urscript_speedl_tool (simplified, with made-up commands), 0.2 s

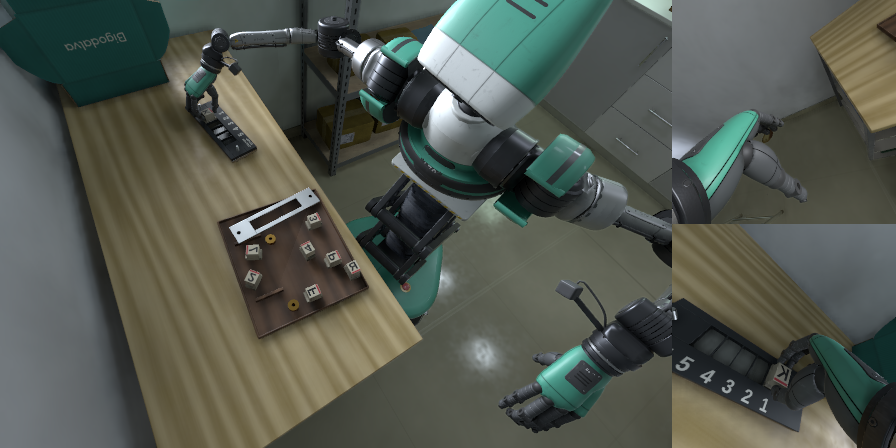R -351 742 822, 0 100 -1, -76 -1 -65, 32, tips 14 24 124, 24 71 125, 6 71 125, -10 43 56, -22 42 51. L 402 611 35, 0 100 0, 73 0 69, 96, tips 15 12 123, 21 -106 124, 4 -106 125, -13 -107 122, -28 -104 102. Base. Camera 786, 8 86 50, 100 -9 0

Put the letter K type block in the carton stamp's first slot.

right: speedl(in_tool([0.000, 0.000, 0.000, 0.00, 0.00, 0.00]), a=5)
right: rq_move(159)
right: set_thumb([0.000, -0.005, 0.000])
right: set_index([0.000, 0.000, 0.000])
right: set_middle([0.000, 0.000, 0.000])
right: set_ring([0.002, -0.003, 0.008])
right: set_little([-0.003, -0.001, 0.006])
left: speedl(in_tool([0.000, 0.000, 0.000, 0.00, 0.00, 0.00]), a=5)
left: rq_move(0)
left: set_thumb([0.000, 0.000, 0.000])
left: set_index([0.000, 0.000, 0.000])
left: set_middle([0.000, 0.000, 0.000])
left: set_ring([0.000, 0.000, 0.000])
left: set_little([0.000, 0.000, 0.000])
set_base([0.000, 0.000, 0.00])
